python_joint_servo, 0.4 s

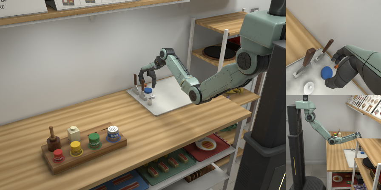R joints -4 37 75 12 -77 -19, 791 114 65, 0 0 -100, 91 41 0, 70, tips 19 11 149, 31 101 150, 8 101 150, -13 49 79. Torso joints 638. Base. Camera -670 796 928, 79 -35 -51, -40 -92 2
arm.servo_j([-0.075, 0.651, 1.303, 0.212, -1.339, -0.331])
arm.gripper.move(0.070)
arm.move_thumb(0.019, 0.011, 0.149)
arm.move_index(0.031, 0.101, 0.150)
arm.move_middle(0.008, 0.101, 0.150)
arm.move_ring(-0.013, 0.049, 0.079)
torso.move(0.638)
base.move(0.000, 0.000, 0.000)

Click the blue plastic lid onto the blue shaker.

arm.servo_j([-0.074, 0.643, 1.283, 0.214, -1.312, -0.338])
arm.move_thumb(0.020, 0.011, 0.149)
arm.move_index(0.031, 0.100, 0.150)
